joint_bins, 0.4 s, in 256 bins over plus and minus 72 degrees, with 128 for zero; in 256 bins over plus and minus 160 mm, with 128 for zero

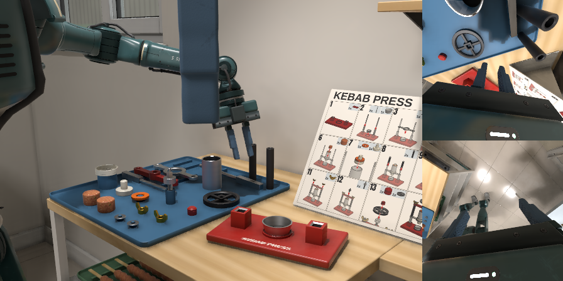R joints -19 122 33 112 -58 88 -145, 378 -325 382, 0 0 -100, 0 -100 0, 110. L joints 62 73 -74 80 -83 65 103, 483 457 119, 19 -23 -95, 97 20 15, 24. Torso joints 477. Base. Camera 376 -652 425, 3 97 -24, 100 -3 -2

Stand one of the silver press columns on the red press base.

128 128 128 128 128 128 128 255 121 132 134 96 156 131 123 57 128 128 128 128
